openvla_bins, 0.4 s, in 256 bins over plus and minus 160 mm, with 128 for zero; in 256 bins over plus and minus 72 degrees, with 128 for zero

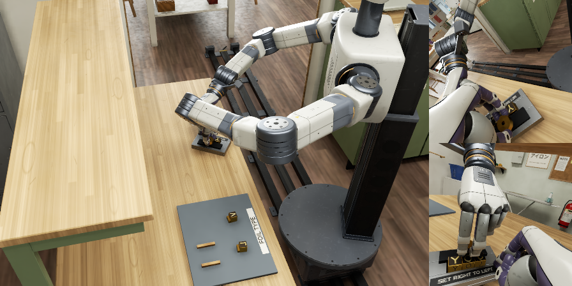R -47 -41 1518, -6 99 11, -80 1 -59, 0, tips 21 44 80, 17 51 125, 6 43 74, -10 40 66, -23 38 60. L -16 -15 1460, 0 75 66, -39 61 -69, 20, tips 15 -27 124, 23 -62 126, 6 -62 126, -10 -43 56, -22 -42 51. Base. Camera 1004, 0 -75 -66

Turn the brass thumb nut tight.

128 128 128 128 128 128 0 128 128 128 128 128 128 128 128 128 128 128 128 128 128 128 129 128 127 128 190 182 12 128 128 128 128 128 128 128 128 128 128 128 128 128 128 128 128 128 128
